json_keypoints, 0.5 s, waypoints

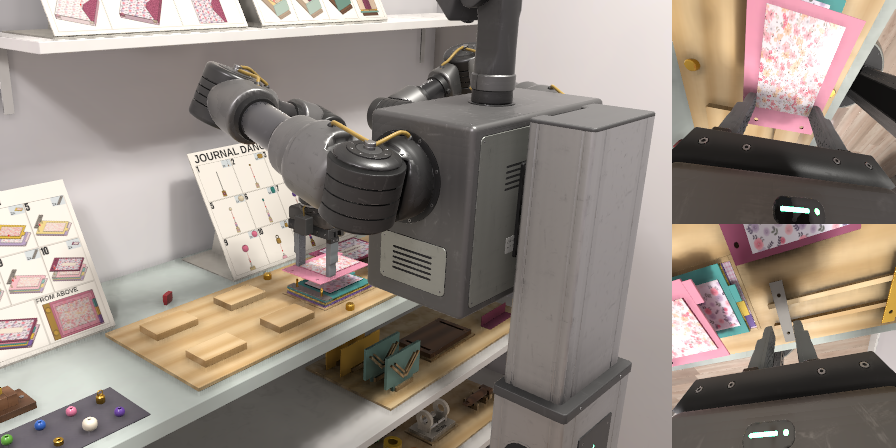R 429 -223 903, 0 0 -100, 4 -100 0, 27. L 450 -24 906, 0 0 -100, -100 -5 0, 74. Base. Camera -556 946 1466, 66 -68 -32, -71 -70 1
{"right": {"points": [429.1, -222.9, 1023.2, 427.6, -199.2, 903.2, 429.5, -246.2, 903.1]}, "left": {"points": [450.5, -24.3, 1026.0, 403.2, -26.1, 906.2, 497.0, -21.6, 905.9]}, "base": [0.0, 0.0, 0.000]}

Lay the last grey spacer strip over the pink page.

{"right": {"points": [428.6, -221.9, 1023.3, 426.9, -198.6, 903.3, 428.8, -245.6, 903.4]}, "left": {"points": [460.2, -59.6, 1026.1, 416.4, -61.8, 906.0, 504.2, -57.6, 906.1]}}
